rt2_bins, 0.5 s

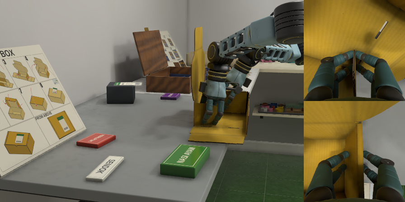R 560 -107 841, 47 3 -88, 6 -100 0, 28, tips 19 -19 131, 19 25 132, -19 22 131, -19 -27 132. L 574 92 817, 15 6 -99, -44 90 -1, 0, tips 18 7 126, 19 -7 127, -19 -5 126, -19 9 127. Base. Camera 372 1392 1139, 28 -94 -19, -96 -29 -1

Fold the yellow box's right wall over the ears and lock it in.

0 127 125 124 123 116 127 255 128 141 120 128 101 115 128 101 115 128 157 115 128 128 128 128 128 128 255 128 128 128 128 128 128 128 128 128 128 128 128 128 128 128
